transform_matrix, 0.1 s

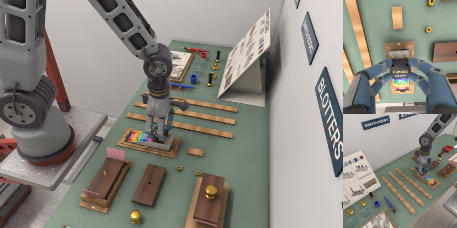R 640 129 921, 1 1 -100, -4 -100 -1, 34, tips 18 -24 146, 18 27 147, -18 28 147, -18 -26 147. Base. Camera 845 -433 1498, -22 73 -65, 96 29 0
matrix: 0.999 -0.039 0.009 0.640 -0.039 -0.999 0.005 0.129 0.009 -0.006 -1.000 0.921; gripper: 0.034; thumb: 0.018 -0.024 0.146; index: 0.018 0.027 0.147; middle: -0.018 0.028 0.147; ring: -0.018 -0.026 0.147
base: 0.000 0.000 0.000

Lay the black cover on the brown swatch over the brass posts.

matrix: 0.999 -0.038 0.009 0.644 -0.038 -0.999 0.005 0.129 0.009 -0.006 -1.000 0.921; gripper: 0.020; thumb: 0.018 -0.013 0.143; index: 0.018 0.011 0.142; middle: -0.018 0.012 0.142; ring: -0.018 -0.011 0.143
